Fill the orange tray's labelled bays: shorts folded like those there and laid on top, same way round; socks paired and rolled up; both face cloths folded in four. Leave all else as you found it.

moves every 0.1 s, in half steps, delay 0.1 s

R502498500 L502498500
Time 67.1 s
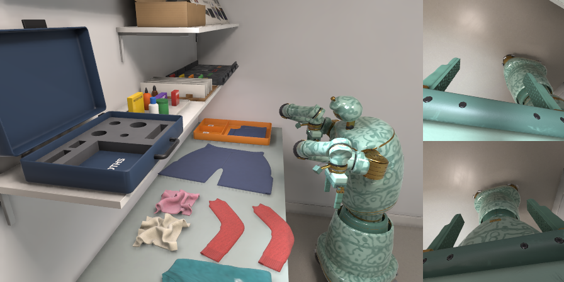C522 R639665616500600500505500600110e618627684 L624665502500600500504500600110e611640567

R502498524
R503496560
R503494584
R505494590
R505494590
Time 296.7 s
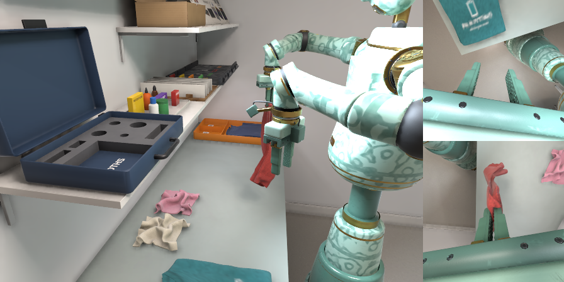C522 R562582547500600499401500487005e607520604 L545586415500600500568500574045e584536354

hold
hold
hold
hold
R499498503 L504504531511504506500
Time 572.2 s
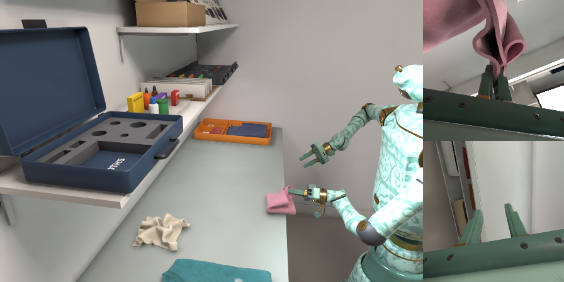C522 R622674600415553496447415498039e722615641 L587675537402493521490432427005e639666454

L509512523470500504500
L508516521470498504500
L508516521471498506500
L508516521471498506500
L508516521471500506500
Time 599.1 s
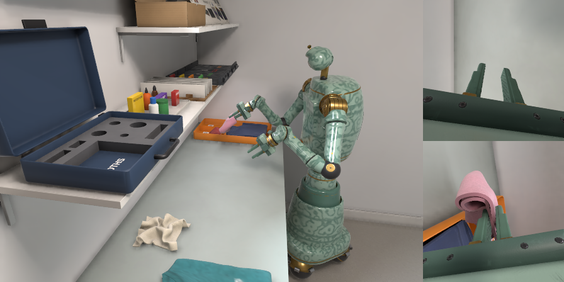C522 R533652723417556509445417506009e629667742 L555669617426564520562577484029e644663560

R483498559
R482498557502502499500
R481498558502502499500
R482498560
R483498559500502500500
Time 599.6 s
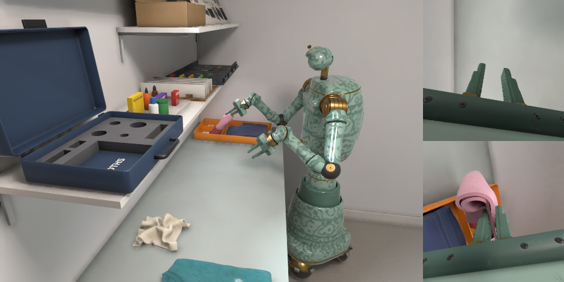C522 R528652739418556511445417507009e628664752 L555669617426564520562577484029e644663560

R483498559
R483498559500502500500
R485498558500504500500
R485500558
R485500561502502499500
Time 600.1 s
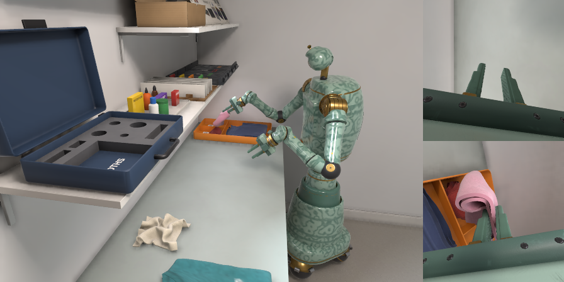C522 R523652755418556513445417509009e629660760 L555669617426564520562577484029e644663560

R485500561
R486500559499502498500
R486500559499504498500
R486500559
R485500558500504500500
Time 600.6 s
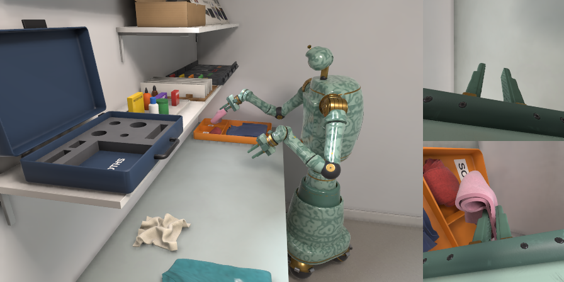C522 R519652772418556514445417510009e628655767 L555669617426564520562577484029e644663560

R486500559
R486500559
R485500561500502500500e491482511
R485500561500504500500
R485500558
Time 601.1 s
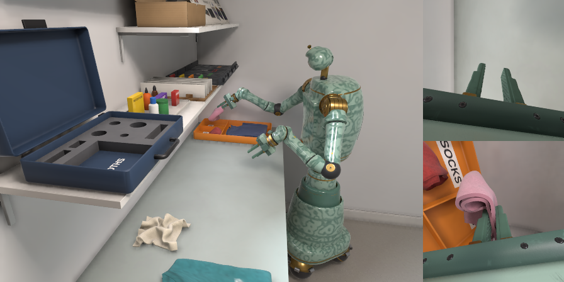C522 R515652786419556516445417511009e627650771 L555669617426564520562577484029e644663560

R485508555502504499500
R486516552
R487528547500504500500
R488538541500504500500
R492548526
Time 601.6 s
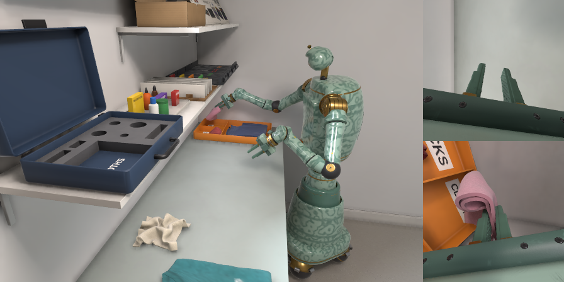C522 R511657800419556518446417513009e624646774 L555669617426564520562577484029e644663560

R496550508
R499536498
hold
hold
hold
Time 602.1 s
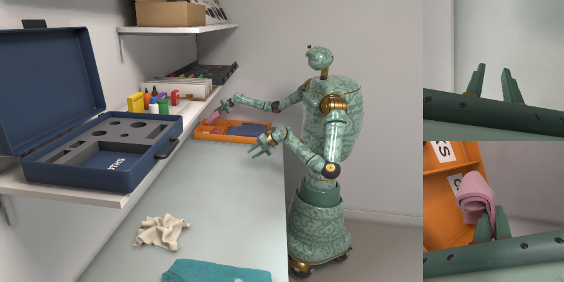C522 R510666803419556519446417512009e624646773 L555669617426564520562577484029e644663560

hold
hold
hold
hold
hold
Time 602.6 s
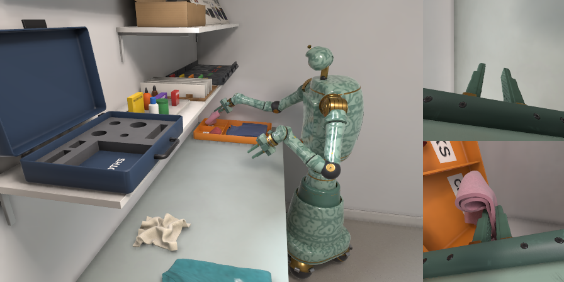C522 R510666803419556519446417512009e624646773 L555669617426564520562577484029e644663560

hold
hold
hold
hold
hold
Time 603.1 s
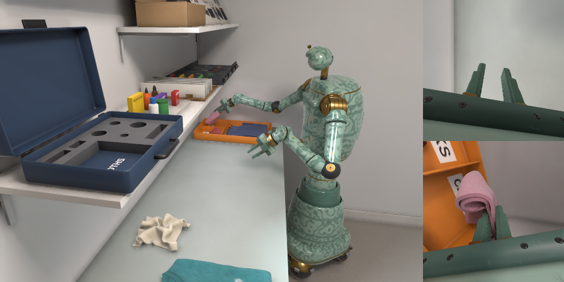C522 R510666803419556519446417512009e624646773 L555669617426564520562577484029e644663560

hold
hold
hold
hold
hold
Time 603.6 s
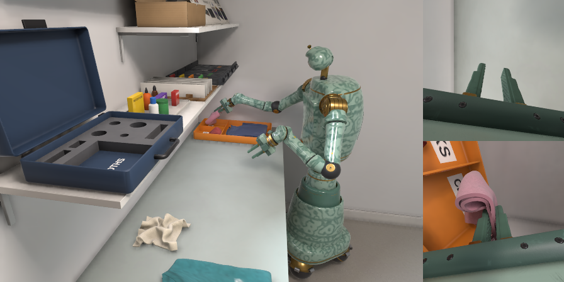C522 R510666803419556519446417512009e624646773 L555669617426564520562577484029e644663560

hold
hold
R498502504506496498500
R493506507513492498500
R490506507516490498500
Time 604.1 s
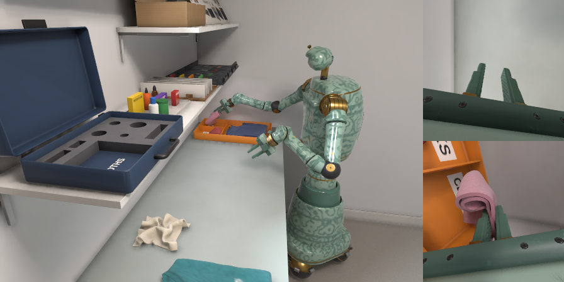C522 R510666803419555519445417507009e623646773 L555669617426564520562577484029e644663560

R490506507517488500500
R493506507519488499500
R493506507519488499500
R490508507517490500500
R489512505517490500500
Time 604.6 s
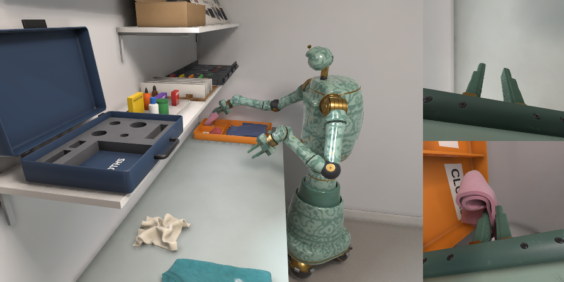C522 R507669805417553519444418488009e622643774 L555669617426564520562577484029e644663560

R491514504519490499500
R491514504519490499500
R491514504517490500500
R492514503516490498500
R495506504512494499500
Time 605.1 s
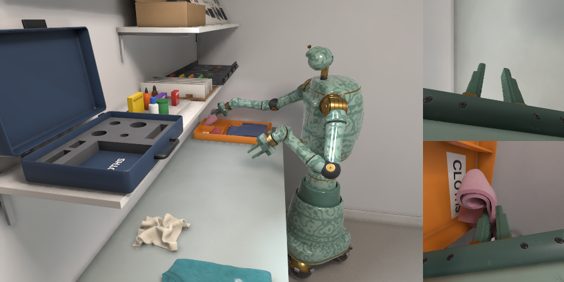C522 R504673807416551520445422471009e619641773 L555669617426564520562576484029e644663560

R498500501
hold
hold
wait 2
R500508500500500503500
R500518500
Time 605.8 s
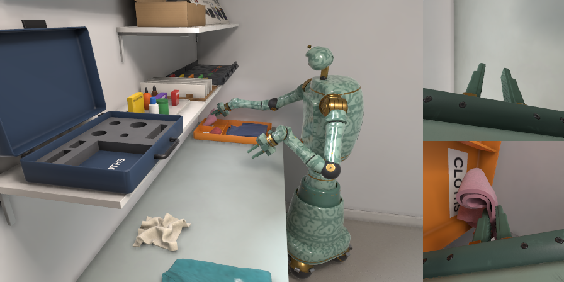C522 R504673807416550520446422469009e619641773 L555669617426564520562577484029e644663560

R502522499497502502500
R503518498493504500500
R510516497490504500500
R516514498487506499500
R519514496487508499500
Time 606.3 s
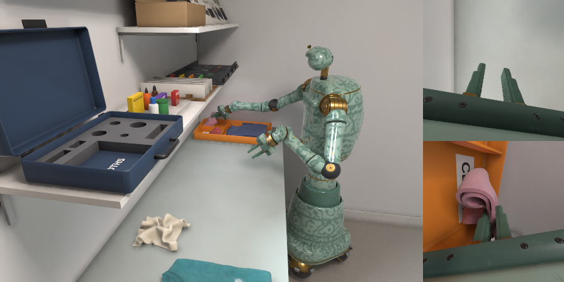C522 R505679806416551519446420476009e619642771 L555669617426564520562576484029e644663560

R519514496486508498500
R519512496486508498500
R519512496486508495500
R521512495486508495500
R521510495485508493500
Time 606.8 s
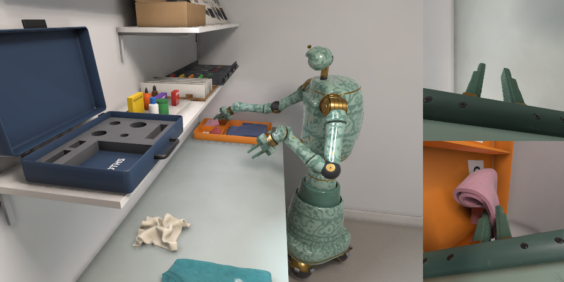C522 R511683805419556519442419491009e624647772 L555669617426564520562576484029e644663560

R523512494487508492500
R522510496487510492500e509514496
R522512496487510492500
R521510495487508492500
R513506498492504496500
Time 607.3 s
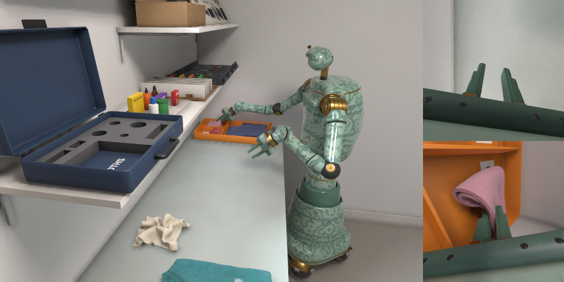C522 R516686804424562519437422504009e627650772 L555669617426564520562576484029e644663560

R504502499496502498500
hold
hold
hold
hold
R502504499494504495500
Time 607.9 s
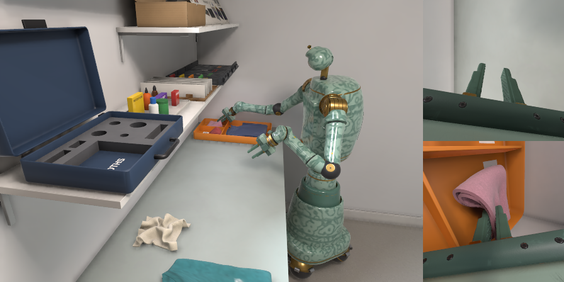C522 R517686804425564518436423507009e627650772 L555669617426564520562577484029e644663560

R502508496491506491500
R503510493490506490500
R501510494489506488500
R500510497491506487500
R502512499492506486500
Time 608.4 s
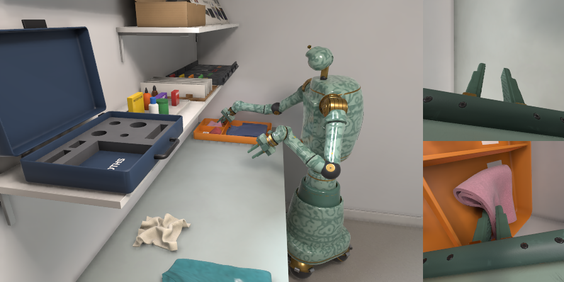C522 R517689803431571516431429516009e624649771 L555669617426564520562577484029e644663560

R503512500492504486500
R504512502492504486500
R505512504495504486500
R504510502495504486500
R503506500
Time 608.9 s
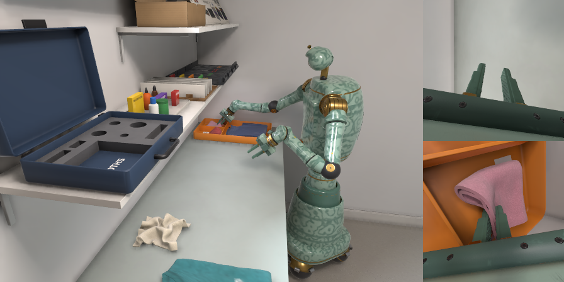C522 R518692803442580514423440523009e617643769 L555669617426564520562577484029e644663560

hold
hold
R497498502502496499512
R496494501503494498515
R506494498501494492500
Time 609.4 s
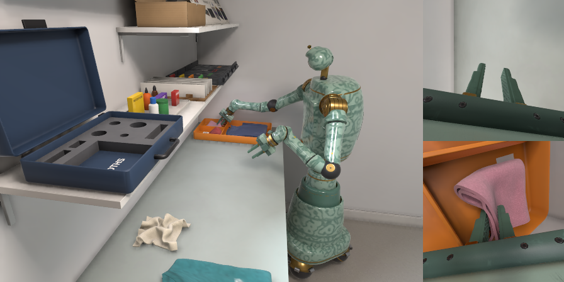C522 R517692803443581513422441521024e616642769 L555669617426564520562577484029e644663560

R516492495499496486500
R520488498499498486500
R518486497499500488500
R518488497499500491500
R515484497497500492500
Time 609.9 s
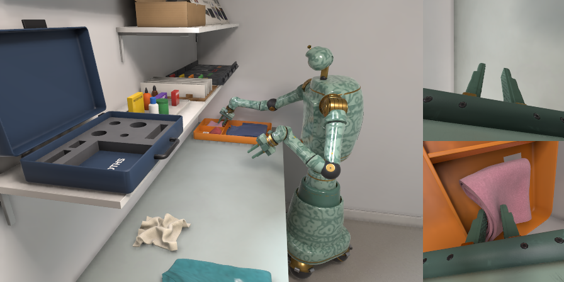C522 R521690802451586512416450520024e616641769 L555669617426564520562577484029e644663560

R513484498498500494500
R512482499
R509480499
R506478498
R506480498
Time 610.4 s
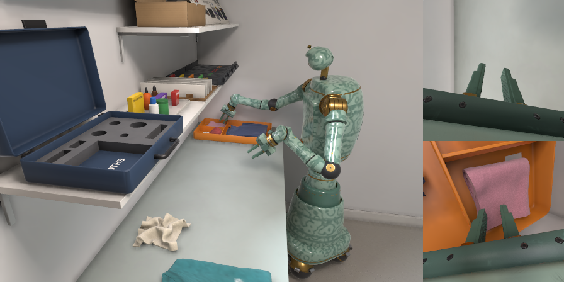C522 R524685802454588511414452520024e617642771 L555669617426564520562577484029e644663560

R506480498
R504480499
R504480499501500502500
R508478497501500504500
R512480496501500504500
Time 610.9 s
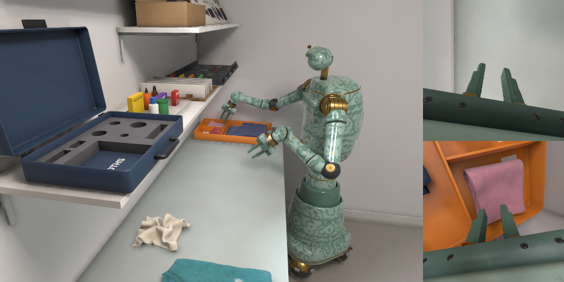C522 R525679801452587511415451520024e620642773 L555669617426564520562576484029e644663560

R512482496501500504500
R509482496501500504500
R511482495501500504500
R511482495502500506500
R511482495502498506500
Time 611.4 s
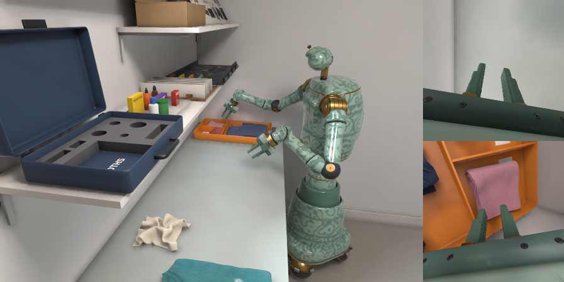C522 R528675800449585512417448519024e623645774 L555669617426564520562576484029e644663560

R509482496499498506500
R511482495499500506500
R511482495501500504500
R512482496501500504500
R510482497502500506500
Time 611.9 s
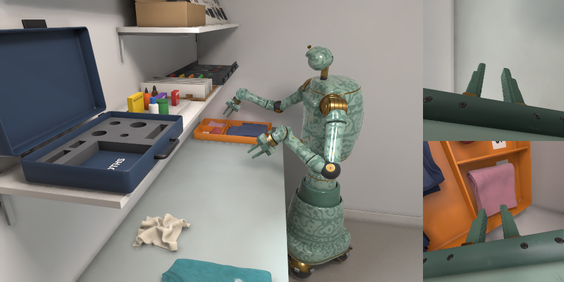C522 R531671799445582513420443518024e628647776 L555669617426564520562577484029e644663560

R508490497
hold
hold
hold
R513488466501496504503 L498498511500502500500
R524478434500490510504e530528493 L495496521500504500503
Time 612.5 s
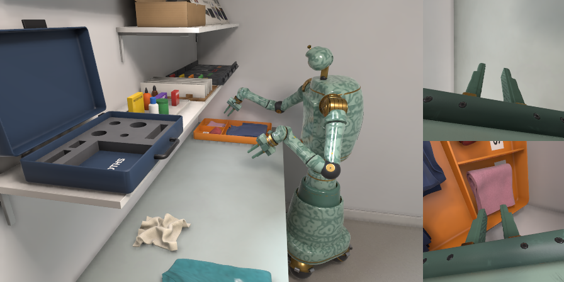C522 R532669798443581513421441518024e630648777 L555669618426564520562576483029e644663560

R530474419500488510500e533532491 L496496525500506500500
R529474417500488510500e530526491 L496494525500506500500
R529476417501488512500e529524492 L495496524500506500500
R529476417501488512500e526522491 L495496524500506500500
R528482416499486508503e521520488 L494496526500506500500
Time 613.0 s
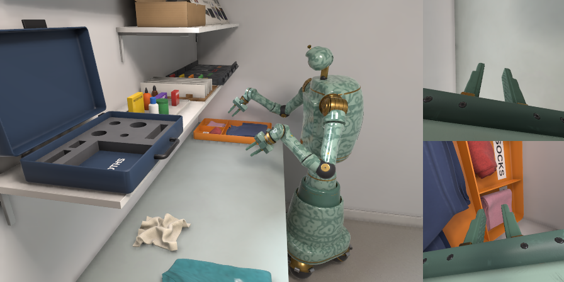C522 R539662776433574508426433509028e639655775 L554669624427565523561576480032e640664564

R524490414499484506500e515520484 L494496526500506500500
R520500412499484506500e510522480 L495494524501506502500
R518506413499486506500e509522479 L495496524
R519508410498484504500e508522474 L494496526500504500500
R520508412498484504500 L494496526500506500500
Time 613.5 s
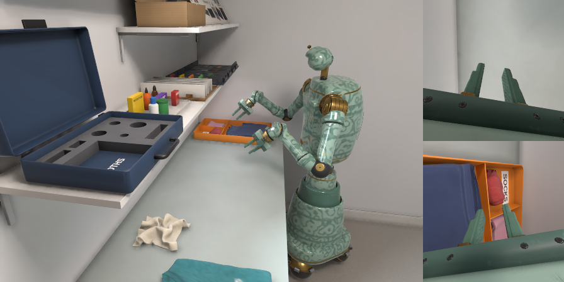C522 R545661753429570499430429499031e643661770 L552668631428564527560577477032e635666568

R518508413500484503500 L496496525500506500500
R519508410501484504500 L495494524500506500500
R519508410499484506500e503522466 L495494524500506500500
R518508413498484504503e503522463 L496496525500506500500
R518508413498484504500e500518463 L496496525500506500500
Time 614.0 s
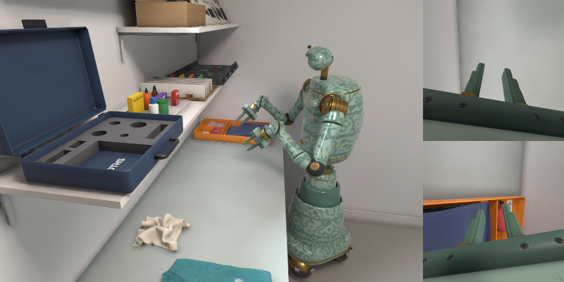C522 R549663729427567488434426490031e644666763 L550667638430564531559576474032e631666572

R520508412498484504500e501516464 L493494525501506502503
R520508412498484504500e500516463 L495496524500506500500
R517506418501486504500 L496496522500504500500
R511504450500492503500 L498496514
R504500482498496501500 L499498506
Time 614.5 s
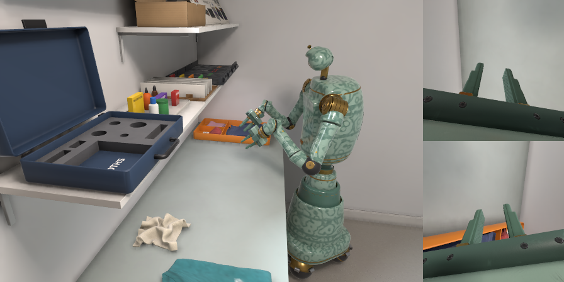C522 R554666706427565478438424481034e644671752 L549666644431564534557577471035e627667577

hold
hold
hold
hold
L502500499
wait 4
B500503500
